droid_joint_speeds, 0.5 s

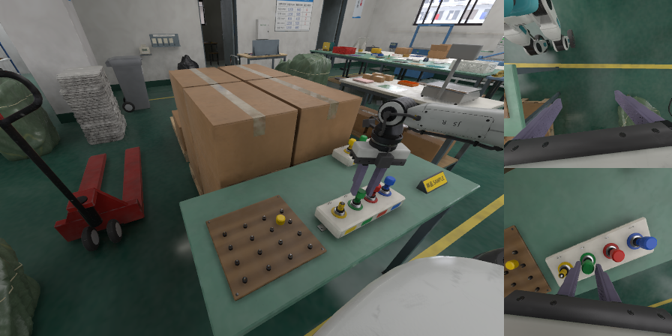R joints 52 101 -60 94 -84 82 34, 315 -598 102, 0 0 -100, -64 -77 0, 35. L joints 141 60 -124 101 -65 97 -144, 417 342 281, 0 0 -100, 0 100 0, 128. Torso joints 352. Base. Camera 141 -50 528, 66 -46 -59, -58 -82 0

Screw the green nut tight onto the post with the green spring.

[0.02, 0.00, -0.01, -0.01, 0.00, 0.00, -2.07, 0.73, 0.00, 0.00, 0.00, 0.00, 0.00, 0.00, 0.00, 0.00, 0.000, 0.000, 0.000, 0.000]
